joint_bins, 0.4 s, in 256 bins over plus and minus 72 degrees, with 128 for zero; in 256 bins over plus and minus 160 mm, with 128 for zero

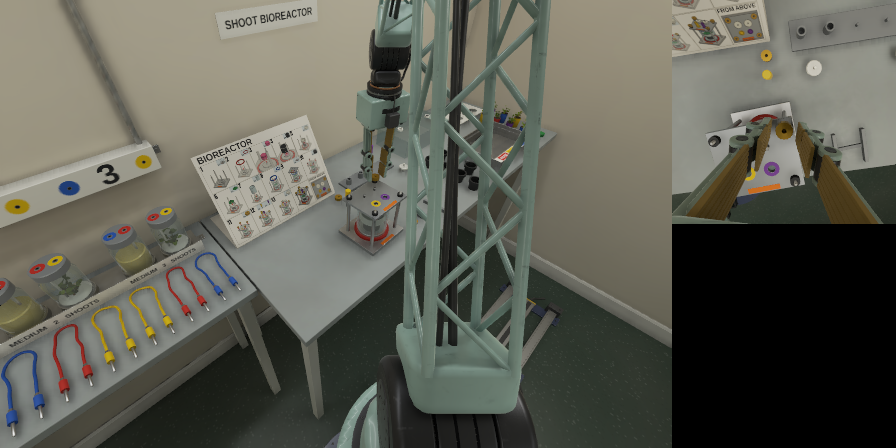R joints 42 31 109 0 39 154, 556 -474 193, 0 0 -100, -28 -96 0, 40. Torso joints 154. Base. Camera 41 155 738, 53 -48 -69, -67 -74 0

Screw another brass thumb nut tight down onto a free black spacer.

126 126 123 128 136 90 58 128 128 128 128
